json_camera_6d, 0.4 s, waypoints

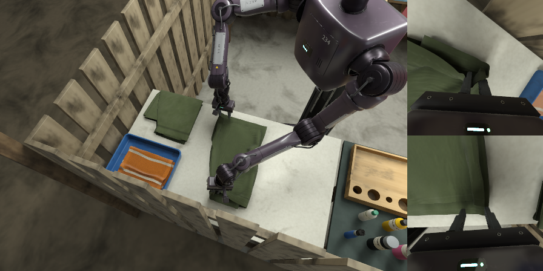R 116 -114 1369, 14 47 87, -92 -25 29, 44. L 56 262 1176, -17 52 84, -99 -7 -15, 15. Base. Camera 1211, -9 -45 -89
{"right": {"position": [0.116, -0.114, 1.369], "rotation": [-0.356, 0.848, -0.393, -0.923, -0.254, 0.288], "gripper": 0.044}, "left": {"position": [0.056, 0.262, 1.176], "rotation": [0.019, 0.850, -0.527, -0.986, -0.072, -0.152], "gripper": 0.015}, "base": [0.000, 0.000, 0.000]}

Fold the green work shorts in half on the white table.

{"right": {"position": [0.105, -0.127, 1.351], "rotation": [-0.355, 0.850, -0.390, -0.924, -0.257, 0.282], "gripper": 0.048}, "left": {"position": [0.052, 0.261, 1.153], "rotation": [0.001, 0.845, -0.535, -0.985, -0.093, -0.148], "gripper": 0.020}, "base": [0.000, 0.000, 0.000]}
